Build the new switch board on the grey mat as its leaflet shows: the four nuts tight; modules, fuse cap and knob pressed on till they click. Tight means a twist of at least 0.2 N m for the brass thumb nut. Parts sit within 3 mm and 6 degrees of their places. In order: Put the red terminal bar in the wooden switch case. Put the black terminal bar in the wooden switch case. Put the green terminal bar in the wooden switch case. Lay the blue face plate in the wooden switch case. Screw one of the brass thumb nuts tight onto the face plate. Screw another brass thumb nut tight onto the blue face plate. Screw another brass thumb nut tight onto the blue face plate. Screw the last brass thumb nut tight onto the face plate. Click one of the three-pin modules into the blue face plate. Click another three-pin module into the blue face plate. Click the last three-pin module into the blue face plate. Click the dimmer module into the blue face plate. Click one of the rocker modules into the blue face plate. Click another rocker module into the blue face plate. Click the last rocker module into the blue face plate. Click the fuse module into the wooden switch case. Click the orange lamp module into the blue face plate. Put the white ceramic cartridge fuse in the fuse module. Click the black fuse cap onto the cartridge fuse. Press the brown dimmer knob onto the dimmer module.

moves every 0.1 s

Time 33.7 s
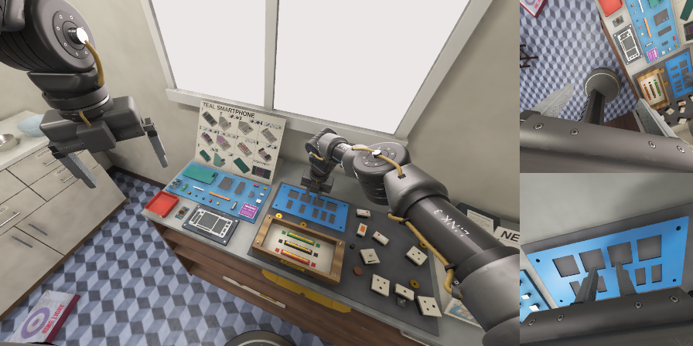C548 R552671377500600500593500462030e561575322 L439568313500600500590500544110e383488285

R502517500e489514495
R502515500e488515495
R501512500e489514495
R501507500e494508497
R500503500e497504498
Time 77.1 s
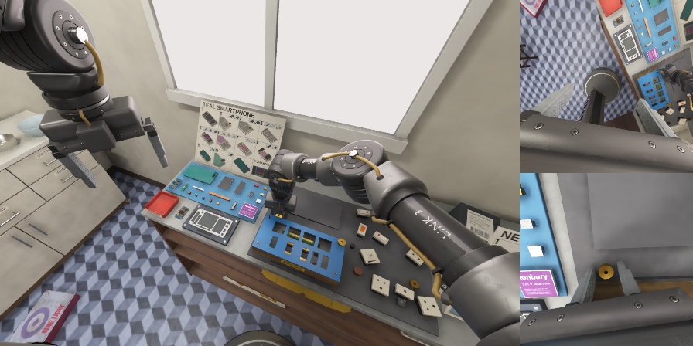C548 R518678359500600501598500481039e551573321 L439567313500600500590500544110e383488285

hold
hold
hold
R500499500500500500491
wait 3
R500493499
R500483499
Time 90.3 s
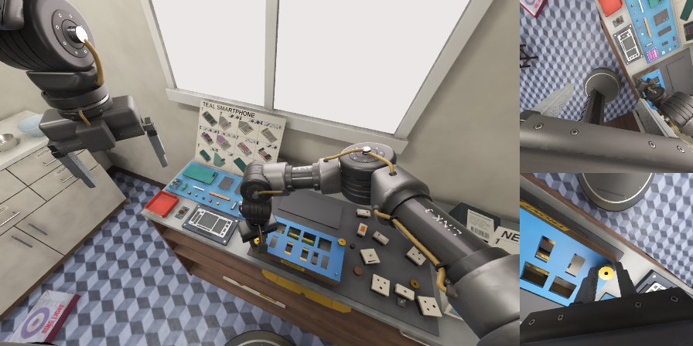C548 R497665326500600500408500460031e553574321 L439567313500600500590500544110e383488285

R500499501500496500500
R500499501500475500500
R500500500500451500500e494485503
R500500500500437500500
R500500500500434500500
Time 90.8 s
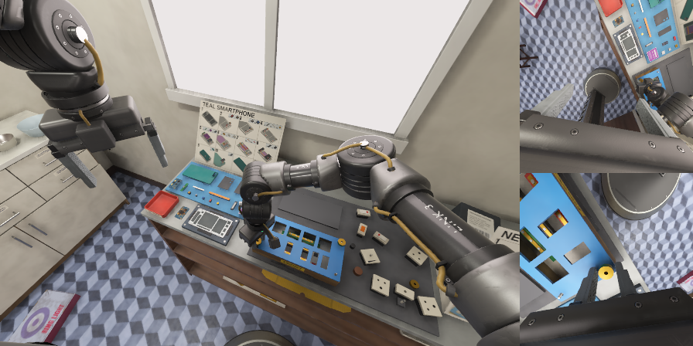C548 R497665327500600500441500419031e551569322 L439567313500600500590500544110e383488285

R500499499500434500500
R500500500500434500500e489480502
R500500500500434500500
R501500500500434500500e492487501
R500499499500434500500e498496500
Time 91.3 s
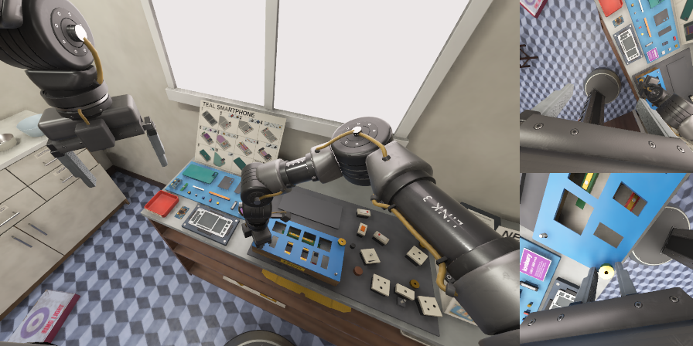C548 R497665326500600500548500412031e547560323 L439567313500600500590500544110e384488285

R500499500500434500500e498500500
R500500500500435500500e499502500
R501500500500434500500e501502500
R500500500500434500500e500501500
R500500500500434500500e499500500
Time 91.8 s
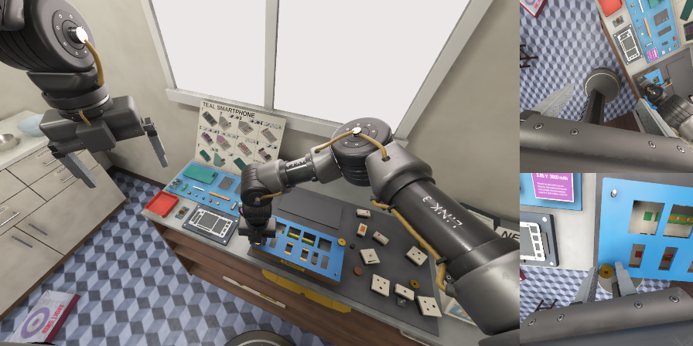C548 R497665326500600500600500493031e547561322 L439567313500600500590500544110e383488285

R500501499500434500500e500502500
R500499500500434500500e501499500
R500499500500434500500e501499500
R500500500500434500500e501500500
R500500500500435500500e502501500
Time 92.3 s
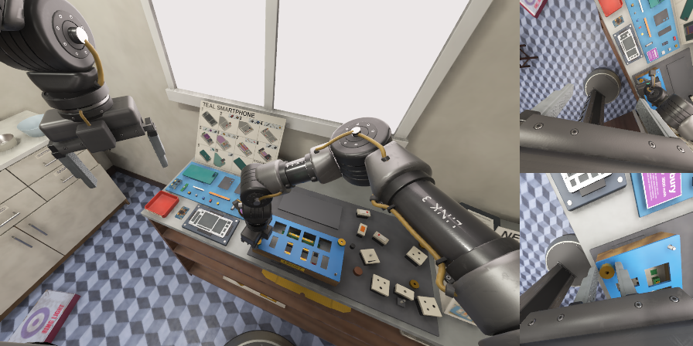C548 R497665326500600500539500592031e547561322 L439567313500600500590500544110e383488285

R501500500499434500500e500499500
R501500500499434500500e500498500
R500500500500434500500e499498500
R500500500500434500500e499499500
R500499500500436500500
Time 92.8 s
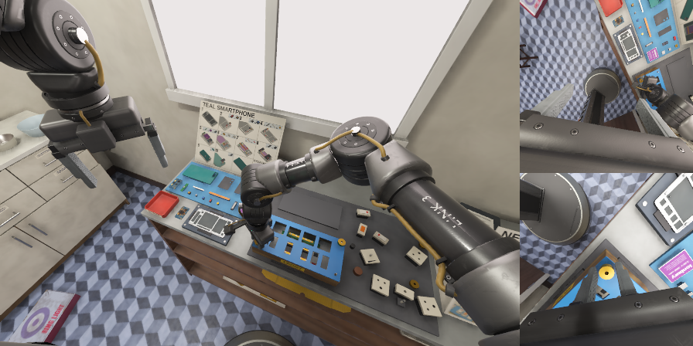C548 R497665326500600500434500575031e547560322 L439567313500600500590500544110e383488285

R500500500500449500500
R500500500500464500483
R500500500500481500500
hold
hold
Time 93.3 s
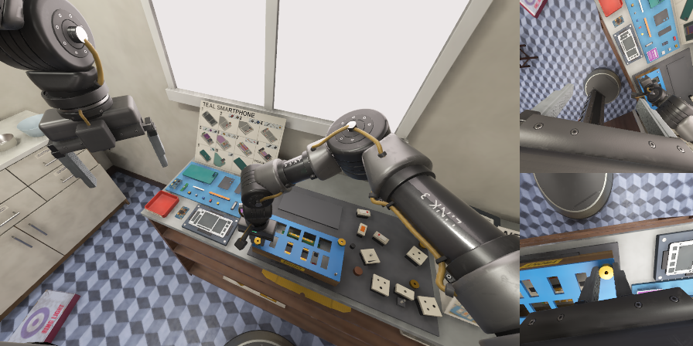C548 R497665327500600500404500529023e545557322 L439567313500600500590500544110e383488285

hold
hold
R500500500500525500500
R500500500500550500500
R500500500500565500500
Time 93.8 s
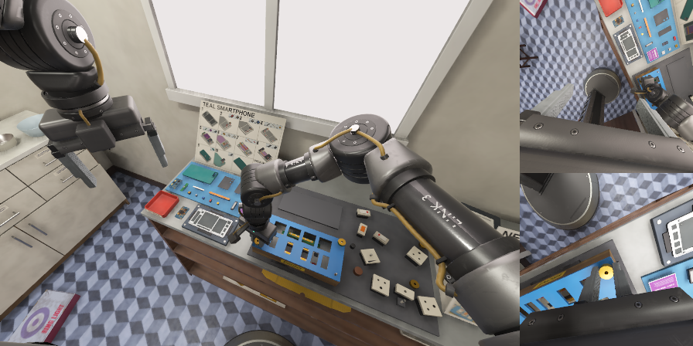C548 R497665327500600500425500566022e546559322 L439567313500600500590500544110e384488285

R500500500500566501500
R500500500500566501500
R500500499500566500500
R500500499500566500500
R500500499500567500500
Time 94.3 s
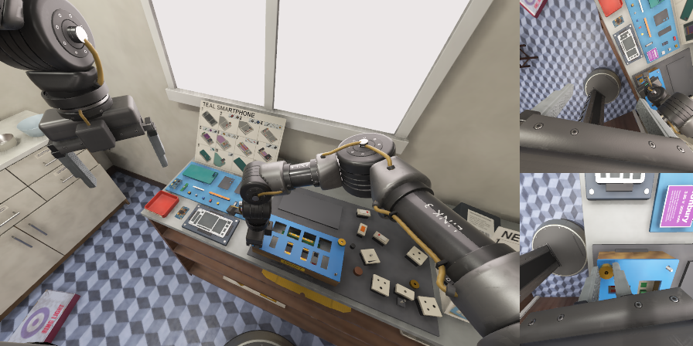C548 R497665326500600500527500596022e551569322 L439567313500600500590500544110e383488285

R500500499500566500500e503509498
R500500499500566500500e501504499
R500500499500566500500e500500500
R500500499500567500500e501501500
R500500499500566500500e500501500
